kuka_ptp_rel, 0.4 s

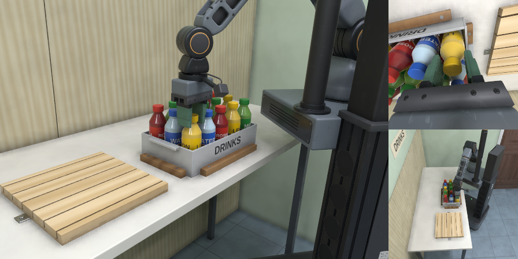R joints -98 38 102 0 40 61, -6 462 138, 0 0 -100, -61 79 0, 40. Torso joints 572. Base. Camera -778 630 388, 92 -21 -33, -21 -98 4

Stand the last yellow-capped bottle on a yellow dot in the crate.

PTP_REL {A1 -0.05, A2 -6.28, A3 -0.34, A4 0.04, A5 6.62, A6 0.00}
GRIP(80.0)
